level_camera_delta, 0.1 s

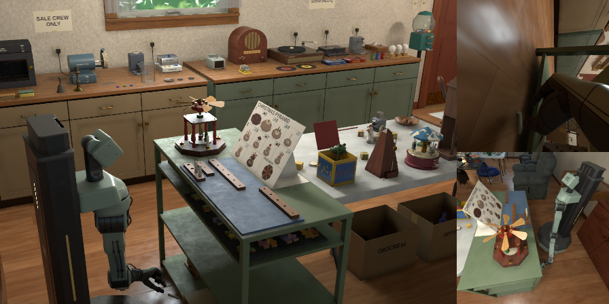R -339 1720 2253, 74 66 -10, 14 0 99, 16, tips 19 32 149, 20 81 150, 8 52 90, -13 48 80. Base. Camera 1772, 0 38 92, 100 -1 0

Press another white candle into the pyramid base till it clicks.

R516507497501506505499t500500500i499500500m500500500r500500500 B500500500
